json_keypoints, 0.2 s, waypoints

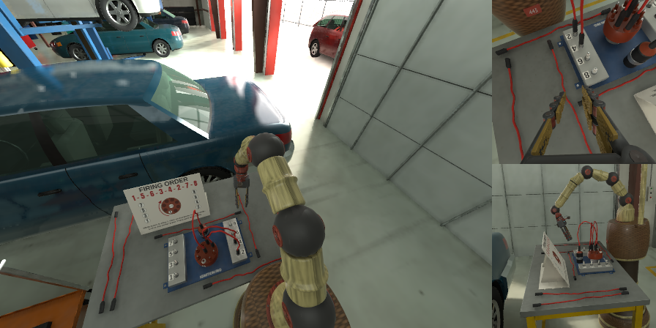R 558 19 139, -42 13 -90, 35 94 -2, 36. Base. Camera 58 166 1013, 66 -23 -72, -32 -95 0
{"arm": {"points": [608.5, 3.3, 247.0, 548.7, -6.8, 139.8, 568.2, 45.3, 138.4]}, "base": [0.0, 0.0, 0.000]}

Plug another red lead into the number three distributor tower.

{"arm": {"points": [629.7, 18.3, 258.7, 591.2, -9.4, 145.0, 596.0, 46.1, 143.4]}, "base": [0.1, -0.1, 0.000]}
